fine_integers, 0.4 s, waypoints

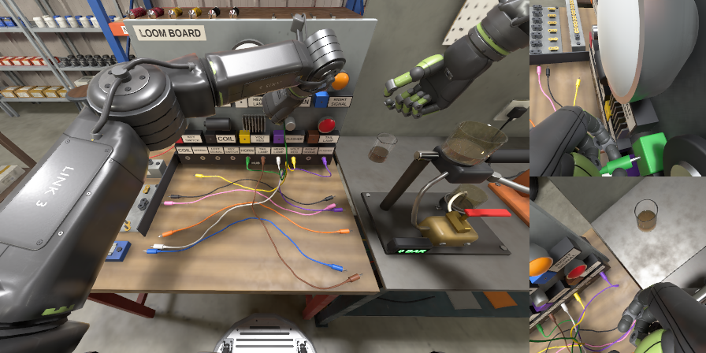R 475 -237 348, 8 81 -58, 45 -55 -71, 11, tips 18 28 106, 17 65 108, 6 44 74, -10 40 66, -21 39 60. L 615 -54 253, 63 -28 -73, 0 -93 36, 1, tips 18 -34 107, 18 -56 108, 6 -45 62, -11 -43 55, -22 -42 51. Base. Head 0 47. Camera 103 -3 530, 68 0 -73, 0 -100 0
47457,-23728,34779,-21606,-4611,-3518,1128,1782,2823,10637,1750,6501,10750,607,4402,7416,-965,3974,6608,-2127,3902,5966,61487,-5390,25328,26303,1795,9321,141,1764,-3445,10663,1843,-5640,10833,621,-4533,6200,-1061,-4339,5550,-2194,-4187,5086,0,0,0,-3,8215

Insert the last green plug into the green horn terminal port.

47483,-23733,34823,-21606,-4611,-3517,1139,1693,2742,10653,1707,6589,10794,597,4325,7488,-979,3981,6610,-2130,3896,5990,61687,-5390,25928,26250,1814,9439,79,1898,-4655,10008,2094,-4393,10085,621,-4533,6300,-1082,-4356,5505,-2135,-4182,5122,4,-4,1,19,8215
